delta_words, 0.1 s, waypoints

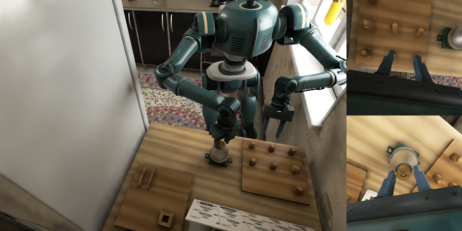R 163 699 485, 0 100 1, 89 0 46, 41. L 377 695 522, -16 88 -45, -94 1 34, 43. Base. Camera 820, -4 73 68, 100 6 0

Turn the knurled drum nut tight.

R right 0 tipaway 0 open 1 L right 0 tipaway 0 B500500500
